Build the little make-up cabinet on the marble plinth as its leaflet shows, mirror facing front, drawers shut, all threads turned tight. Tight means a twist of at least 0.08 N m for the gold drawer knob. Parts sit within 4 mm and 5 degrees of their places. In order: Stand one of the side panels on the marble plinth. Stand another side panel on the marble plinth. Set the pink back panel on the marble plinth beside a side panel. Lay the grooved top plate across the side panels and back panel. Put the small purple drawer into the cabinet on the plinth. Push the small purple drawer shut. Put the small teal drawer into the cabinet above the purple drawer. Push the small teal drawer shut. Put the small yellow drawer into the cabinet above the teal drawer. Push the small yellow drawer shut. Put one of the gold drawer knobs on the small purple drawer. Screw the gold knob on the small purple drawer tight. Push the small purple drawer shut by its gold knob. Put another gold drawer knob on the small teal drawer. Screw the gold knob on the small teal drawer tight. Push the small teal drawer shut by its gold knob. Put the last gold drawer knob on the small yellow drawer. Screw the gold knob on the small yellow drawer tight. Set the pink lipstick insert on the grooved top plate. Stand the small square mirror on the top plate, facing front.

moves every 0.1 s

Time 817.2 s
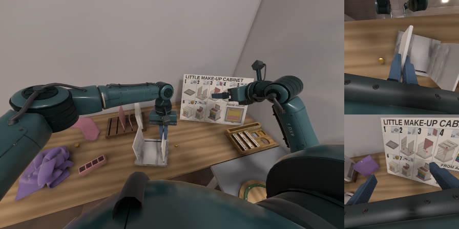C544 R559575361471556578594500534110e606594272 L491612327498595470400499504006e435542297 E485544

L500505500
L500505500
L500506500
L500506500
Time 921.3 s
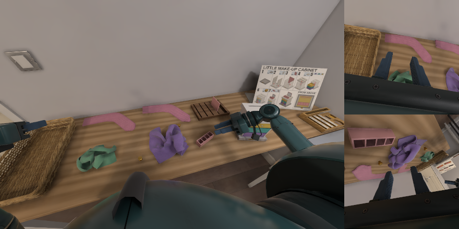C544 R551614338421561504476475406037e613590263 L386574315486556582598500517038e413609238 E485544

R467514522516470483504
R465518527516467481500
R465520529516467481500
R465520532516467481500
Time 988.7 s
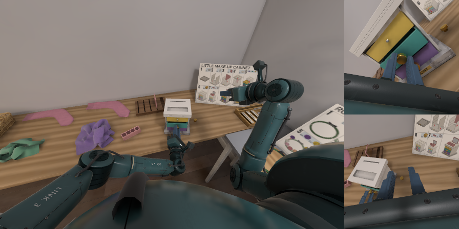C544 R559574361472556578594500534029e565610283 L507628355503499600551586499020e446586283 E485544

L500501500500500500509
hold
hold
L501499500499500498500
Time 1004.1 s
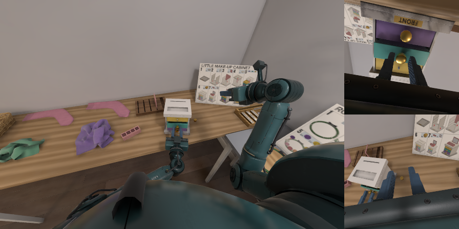C544 R559574361471556578594500534029e565610283 L507628355505499600400495505029e445607259 E485544

hold
hold
L500500499500500500482
L500500499500500502500
L500501500501500511500
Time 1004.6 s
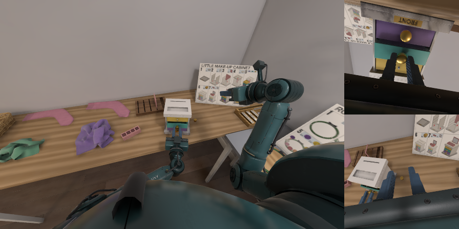C544 R559574361471556578594500534029e565610283 L507628355505499600400493505021e445607259 E485544

L500500501501500523500
L500500501502500538500e497496508
L500501501502500548500
L500501502503499553500
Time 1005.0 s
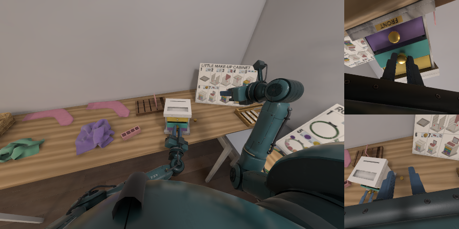C544 R559574361472556578594500534029e565610283 L507628355505500600421439504020e444606262 E485544

L500500502503499554500
L500500502503499554500e497493511
L499500502503499554500
L499500502503499555500
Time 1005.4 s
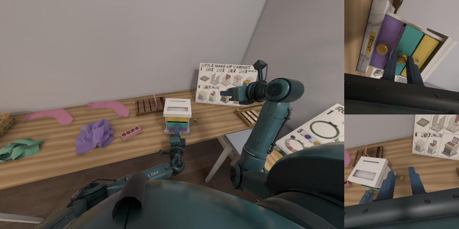C544 R559574361472556578594500534029e565609284 L507627356505500600489401500020e443603266 E485544

L500500502503499554500
L500499502503500554500
L500499501503500553500e499490512
L500499501503500554500
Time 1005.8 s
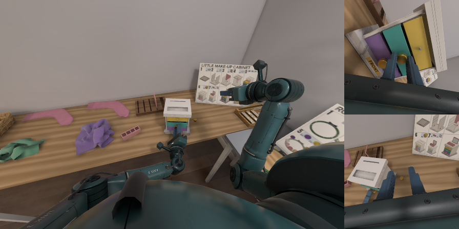C544 R559574361472556578594500534029e565609284 L507628357505500600563422497020e443600270 E485544

L500500502503500554500
L500500502503500554500
L500500501503500554500
L500500501503500555500e502488512
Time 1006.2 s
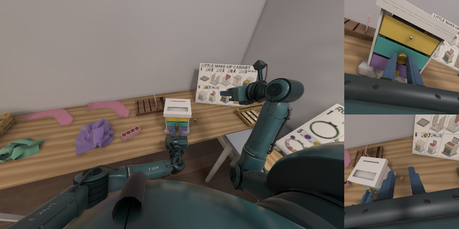C544 R559574361472556578594500534029e565609283 L507628357504500600600491496020e443596274 E485544

L500500502503500555500
L500500502503500554500
L500500501502500552500
L501500500502499548500
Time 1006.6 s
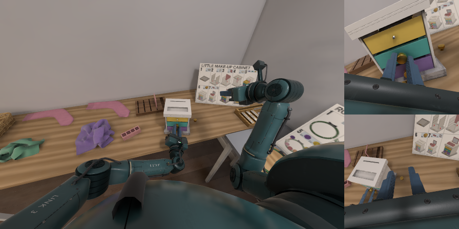C544 R559574361472556578594500534029e565610283 L507628358504500600577564497020e444592278 E485544

L501500500502500542500e504489510
L500500500501500534500
L499500500501500529500
L500501500501500526500
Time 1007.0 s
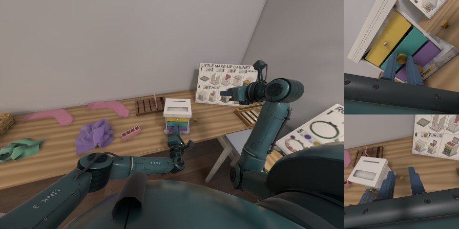C544 R559574361472556578594500534029e565609284 L507627358504500600538592499020e445588282 E485544

L500501500501500526500
L500501500501500526500
L500501501501500526500
L500501500500500526500
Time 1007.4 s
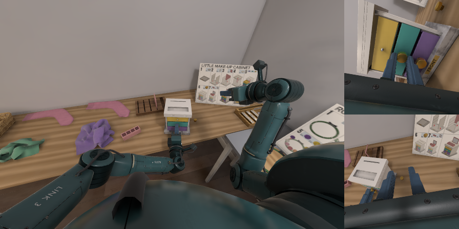C544 R559574361472556578594500534029e565609284 L507627358504499600502600501020e447585284 E485544

L501500500500500524500
L501501500500500515500
L500501500500500506500
hold
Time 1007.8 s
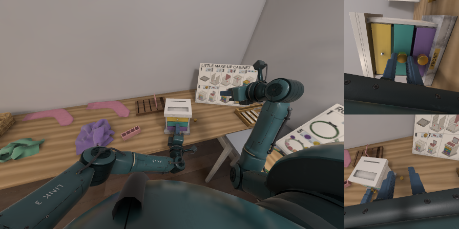C544 R559574361472556578594500534029e565609284 L507627358504500600484599501020e447584285 E485544

hold
L500501500500500500510
hold
hold
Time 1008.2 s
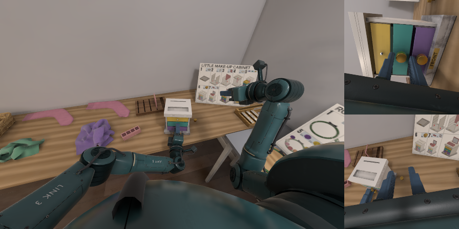C544 R559574361472556578594500534029e565609284 L507628358504500600484599501030e447584284 E485544

hold
R499501501502496498500 L500500496
R496504503505490494500 L499500487
R494508506508481489500 L494498477499499499500
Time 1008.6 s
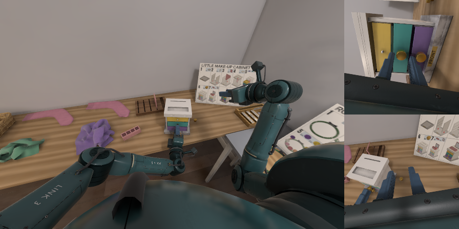C544 R558575362467554577590493544029e566610282 L507627354504500600484599501030e446584284 E485544

R491510509512472484500 L486494469499498495500
R489513510515466480503 L473487471498496490500e468496501
R488514510516464479500 L458480479497494484500e458491501
R488515510516464479500 L449476486497492480500
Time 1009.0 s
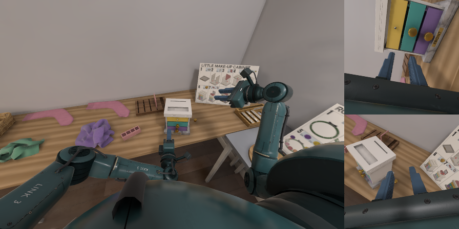C544 R553581366445551566552459575032e576609280 L494621343498504600502600496030e433582284 E485544

R489515510517464479500 L446475488497491478500
R490515509516465480500 L447474488496491478500
R491514508515467481500 L447474488496491479500
R492513507514470482500 L446474488497491479500
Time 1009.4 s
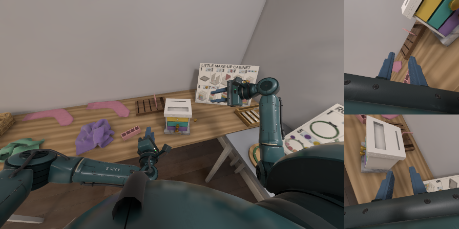C544 R549588369431556545496435576032e585603284 L471611338488513598533594492030e411578279 E485544

R494513507513473484500 L446475488497491479500
R494514507513471483503 L448476488497491479500
R493516508514468481500 L452479488497492480500
R493516509515468481500 L458482489497493483500
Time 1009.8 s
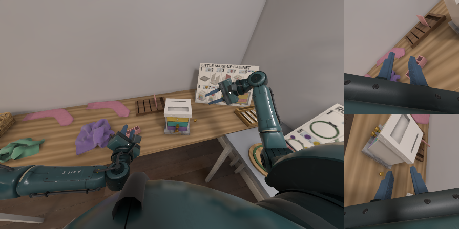C544 R546594373431567525449429549035e590595292 L450601332481522596561579493030e391571267 E485544

R494514507513471483500 L466486492497494486500
R496514507512473483500 L467487492497494487500e475483474
R496515508513471483500 L460485490497493484500e471477466
R495516509515468481500 L453482488497492481500
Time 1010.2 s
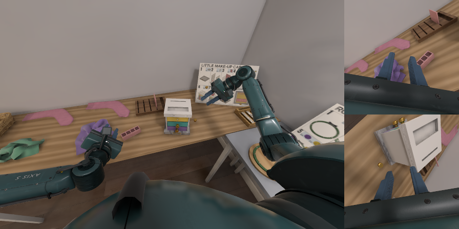C544 R544600376441580511420440507035e590587301 L434594328479531593577563496030e379563254 E485544

R495517511516466480500 L450480487496492479500
R496518512517464479500 L448479486496492479500
R496518512517463479500 L448479486496491479500
R496520513517463479500 L448479486496491479500
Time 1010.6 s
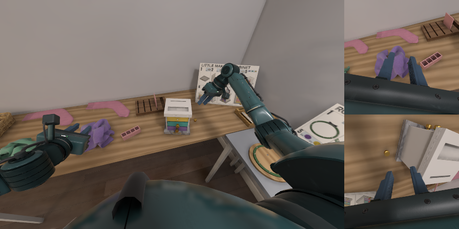C544 R543608381463593505418470450035e586580309 L412586322479543588593536504030e368550229 E485544

R496523514517464479500 L449478486496492478500
R496528512514470482500 L451479487496492479500
R497535508510479487500 L454481488496492481500
R499541505506488493500 L463484490497494484500
